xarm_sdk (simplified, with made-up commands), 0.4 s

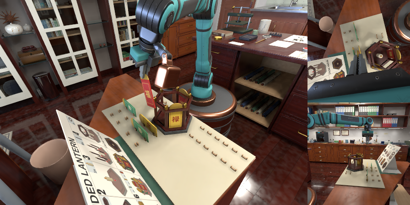R 824 84 294, -9 -39 -92, -97 22 0, 3. Base. Camera 1198 474 546, -59 -55 -58, -65 76 -5
arm.set_servo_cartesian([824.4, 83.7, 293.6, -179.9, -23.3, -103.0])
arm.set_gripper_position(23)
base.move(0.0, 0.0, 0.0)

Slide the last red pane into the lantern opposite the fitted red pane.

arm.set_servo_cartesian([785.4, 129.3, 318.7, -180.4, -39.4, -103.0])
arm.set_gripper_position(0)
